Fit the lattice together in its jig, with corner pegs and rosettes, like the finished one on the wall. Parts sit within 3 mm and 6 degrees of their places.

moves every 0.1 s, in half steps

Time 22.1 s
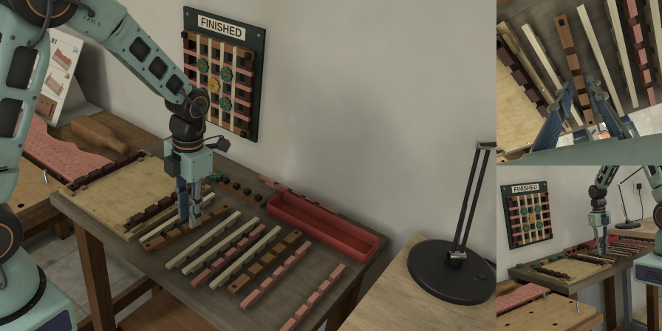C534 R475670454500600500567500425028e431539408

R500512500
R500518500
R500520502
R500520500
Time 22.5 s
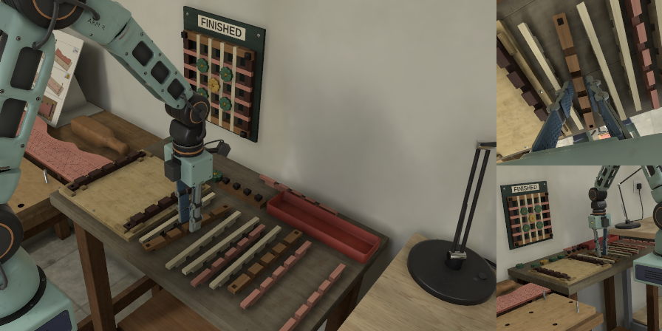C534 R475674454500600500567500425028e432540410

R500518500
R500514500
hold
hold
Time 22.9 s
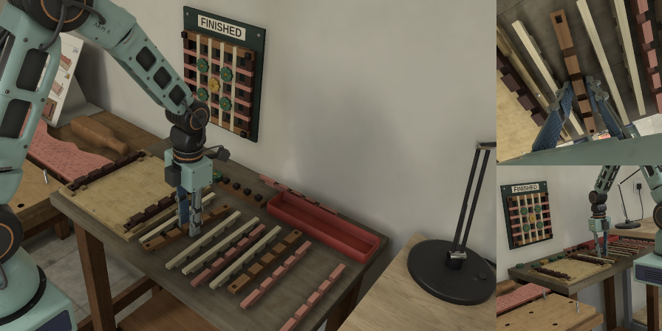C534 R475677454500600500567500425028e434541411

R500500500500502500483
hold
hold
hold
